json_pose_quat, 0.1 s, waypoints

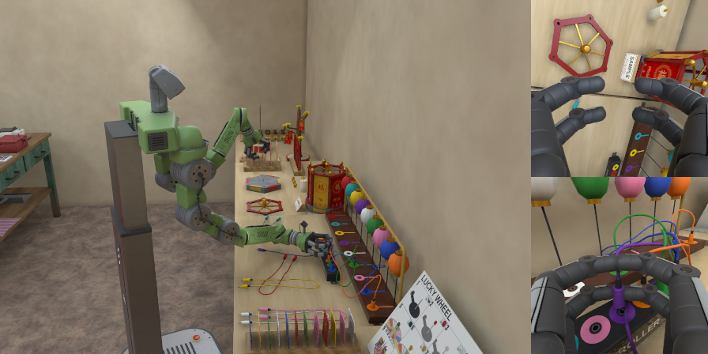R 621 -285 82, 56 -83 2, -83 -56 -3, 0, tips 18 -6 130, 18 4 130, -18 9 128, -18 -12 130. L 595 358 299, 49 16 -86, 87 -11 48, 28, tips 18 22 131, 18 -22 131, -18 -22 131, -18 22 131. Base. Camera -332 -1738 1019, 39 85 -34, 91 -42 0
{"right": {"position": [0.621, -0.285, 0.082], "rotation": [0.326, 0.613, -0.340, 0.635], "gripper": 0.000, "thumb": [0.018, -0.006, 0.130], "index": [0.018, 0.004, 0.130], "middle": [-0.018, 0.009, 0.128], "ring": [-0.018, -0.012, 0.130]}, "left": {"position": [0.595, 0.358, 0.299], "rotation": [0.115, 0.705, 0.657, 0.242], "gripper": 0.028, "thumb": [0.018, 0.022, 0.131], "index": [0.018, -0.022, 0.131], "middle": [-0.018, -0.022, 0.131], "ring": [-0.018, 0.022, 0.131]}, "base": [0.000, 0.000, 0.000]}

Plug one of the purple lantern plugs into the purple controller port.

{"right": {"position": [0.619, -0.285, 0.063], "rotation": [0.327, 0.614, -0.337, 0.635], "thumb": [0.019, 0.016, 0.112], "index": [0.018, -0.027, 0.100], "middle": [-0.018, -0.021, 0.102], "ring": [-0.018, 0.021, 0.101]}, "left": {"position": [0.597, 0.357, 0.298], "rotation": [0.114, 0.705, 0.657, 0.242]}, "base": [0.000, -0.001, 0.000]}
